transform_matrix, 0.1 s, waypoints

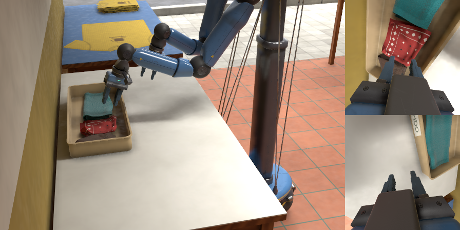R 488 6 145, 35 -3 -94, 93 -10 35, 40. L 671 234 132, 38 8 -92, -90 -19 -39, 40. Base. Camera 632 1862 909, -12 -88 -47, -99 15 -2
right matrix: 0.107 0.932 0.346 0.488 0.994 -0.102 -0.031 0.006 0.007 0.347 -0.938 0.145; gripper: 0.040
left matrix: 0.207 -0.900 0.383 0.671 -0.978 -0.190 0.081 0.234 0.000 -0.391 -0.920 0.132; gripper: 0.040
base: 0.000 0.000 0.000

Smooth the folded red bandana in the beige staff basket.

right matrix: 0.107 0.932 0.346 0.489 0.994 -0.102 -0.032 0.006 0.005 0.347 -0.938 0.145
left matrix: 0.199 -0.901 0.385 0.672 -0.980 -0.182 0.081 0.234 -0.003 -0.393 -0.919 0.131
base: 0.007 0.097 -0.095
